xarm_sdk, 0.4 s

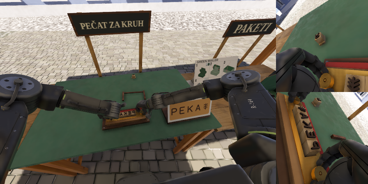R 478 -104 46, 0 0 -100, 77 64 0, 27, tips 12 19 104, 20 59 105, 5 57 105, -8 34 55, -18 32 50. L 481 106 48, 0 0 -100, -72 -69 0, 26, tips 13 -18 105, 20 -57 106, 5 -56 106, -8 -34 55, -18 -33 50. Base. Camera 134 -16 612, 68 -13 -73, -19 -98 0
right.set_servo_cartesian([478.3, -103.9, 45.8, -179.8, 0.1, 129.6])
right.set_gripper_position(281)
right.move_thumb(12.3, 18.8, 104.3)
right.move_index(19.7, 58.8, 105.3)
right.move_middle(5.4, 57.4, 105.4)
right.move_ring(-8.1, 33.7, 55.0)
right.move_little(-17.6, 32.4, 49.7)
left.set_servo_cartesian([480.7, 106.5, 47.8, 180.0, -0.2, -46.2])
left.set_gripper_position(273)
left.move_thumb(12.7, -18.3, 104.6)
left.move_index(20.3, -57.1, 105.8)
left.move_middle(5.2, -56.4, 106.1)
left.move_ring(-8.0, -33.5, 55.4)
left.move_little(-17.5, -32.6, 50.0)
base.move(0.0, 0.0, 0.0)

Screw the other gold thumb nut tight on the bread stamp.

right.set_servo_cartesian([478.2, -103.6, 46.9, -180.0, -0.1, 123.8])
right.set_gripper_position(156)
right.move_thumb(13.2, 31.3, 101.5)
right.move_index(18.9, 52.9, 103.3)
right.move_middle(5.4, 49.3, 103.0)
right.move_ring(-8.1, 33.7, 54.1)
right.move_little(-17.6, 33.4, 48.8)
left.set_servo_cartesian([480.3, 106.8, 48.0, 179.9, 0.0, -52.0])
left.set_gripper_position(36)
left.move_thumb(15.7, -49.8, 93.1)
left.move_index(18.1, -41.0, 100.5)
left.move_middle(4.2, -42.1, 100.1)
left.move_ring(-8.0, -33.5, 52.1)
left.move_little(-17.5, -32.6, 48.0)
base.move(-0.1, 0.0, 0.0)
